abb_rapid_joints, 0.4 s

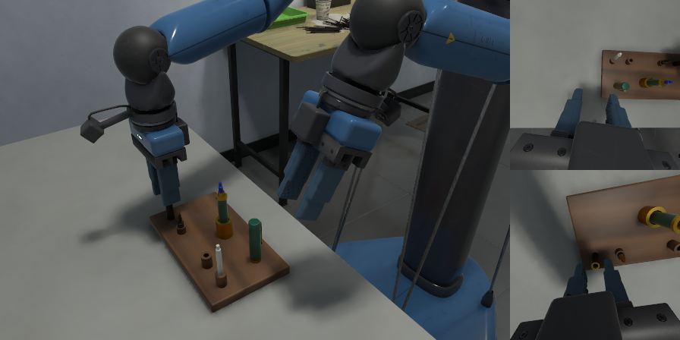R joints -12 31 54 0 -84 -166, 598 -108 72, 0 0 -100, 3 100 0, 27. L joints -11 1 108 0 -83 0, 521 128 158, 42 -9 -90, -20 -98 0, 36. Torso joints 754. Base. Camera 805 441 473, -48 -69 -54, -81 59 -3
T_ROB_R: MoveAbsJ [-11.7,30.5,53.9,0.1,-84.2,-166.4], vmax, fine, tool0;
T_ROB_R: g_MoveTo 26.9;
T_ROB_L: MoveAbsJ [-11.0,0.5,107.8,0.4,-82.8,-0.4], vmax, fine, tool0;
T_ROB_L: g_MoveTo 36.4;
Set_torso [753.5];
Set_base [0.0,0.0,0.0];

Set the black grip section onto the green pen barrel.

T_ROB_R: MoveAbsJ [-11.8,30.9,51.6,0.1,-82.3,-166.1], vmax, fine, tool0;
Set_base [-0.1,0.0,0.0];
